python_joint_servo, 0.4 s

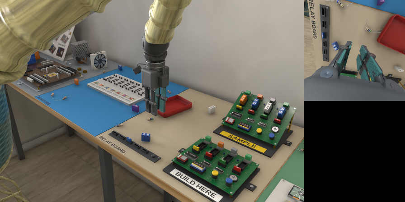R joints 135 37 31 123 -71 -51 -31, 611 -210 98, 0 -1 -100, 100 2 0, 26. Torso joints 615. Base. Camera 55 -838 556, 58 67 -46, 76 -65 0
arm.servo_j([2.361, 0.650, 0.539, 2.151, -1.233, -0.893, -0.539])
arm.gripper.move(0.026)
torso.move(0.615)
base.move(0.000, 0.000, 0.000)

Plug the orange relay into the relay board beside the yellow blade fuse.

arm.servo_j([2.286, 0.432, 0.673, 2.115, -1.164, -0.833, -0.339])
